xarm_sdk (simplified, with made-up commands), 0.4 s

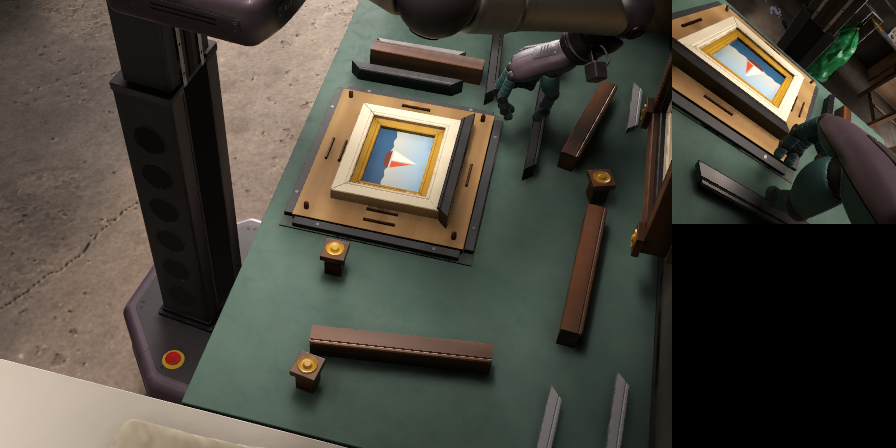R 504 111 73, 0 0 -100, -99 -12 0, 30, tips 15 24 125, 24 70 125, 6 69 125, -10 40 65, -21 39 59. Base. Camera 630 -1013 1043, -25 61 -75, 93 38 0
arm.set_servo_cartesian([503.7, 111.3, 72.5, -179.9, 0.1, -83.1])
arm.set_gripper_position(264)
arm.move_thumb(14.7, 24.5, 124.7)
arm.move_index(24.0, 69.6, 125.2)
arm.move_middle(6.3, 69.1, 125.4)
arm.move_ring(-9.7, 40.3, 65.4)
arm.move_little(-21.5, 39.4, 59.1)
base.move(0.0, 0.0, 0.0)

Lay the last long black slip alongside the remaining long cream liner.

arm.set_servo_cartesian([526.8, 152.2, 52.1, -178.8, -0.1, -83.1])
arm.set_gripper_position(262)
arm.move_thumb(14.5, 24.6, 124.7)
arm.move_middle(6.3, 69.0, 125.5)
arm.move_ring(-9.7, 40.0, 65.3)
arm.move_little(-21.2, 39.4, 58.5)
base.move(-0.2, -0.1, 0.0)
